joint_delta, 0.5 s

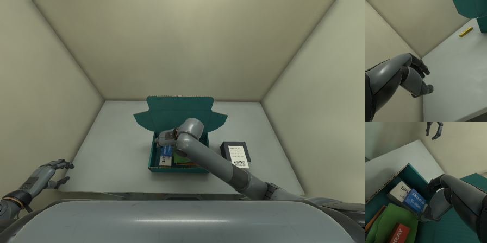R joints 11 20 -52 124 26 -75 -27, 382 70 114, 22 -1 -98, 5 100 0, 61, tips 16 8 124, 27 85 125, 6 85 125, -13 40 65. L joints -66 28 35 131 92 -30 -46, 248 498 121, 35 0 -94, -94 0 -35, 29, tips 17 -24 123, 26 -70 124, 6 -70 124, -15 -70 121. Torso joints 753. Base. Head 0 54. Camera 123 1 678, 58 0 -81, 0 -100 0

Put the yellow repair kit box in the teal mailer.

R501511515532515474505500t500499500i500500500m500501500r500500501 L500500500501500500500501t500500500i500500500m500500500r500500500 B500500500
